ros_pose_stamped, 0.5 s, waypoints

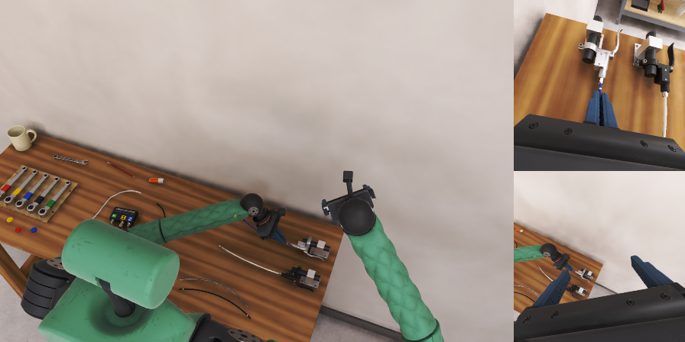R 614 -354 1418, 74 23 -63, 52 -79 33, 110. L 725 -148 905, 0 -60 -80, -100 -1 0, 3. Camera -238 -424 2480, 61 24 -76, 37 -93 0
right_pose: {position: {x: 0.6144, y: -0.3542, z: 1.4178}, orientation: {x: 0.842, y: 0.323, z: 0.431, w: 0.028}}
right_gripper: {position: 0.1100}
left_pose: {position: {x: 0.7254, y: -0.1476, z: 0.9046}, orientation: {x: 0.674, y: -0.668, z: 0.224, w: 0.223}}
left_gripper: {position: 0.0033}

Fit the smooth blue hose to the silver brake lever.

right_pose: {position: {x: 0.6142, y: -0.3539, z: 1.4180}, orientation: {x: 0.842, y: 0.324, z: 0.431, w: 0.029}}
left_pose: {position: {x: 0.7250, y: -0.1630, z: 0.9046}, orientation: {x: 0.674, y: -0.667, z: 0.225, w: 0.223}}
left_gripper: {position: 0.0000}
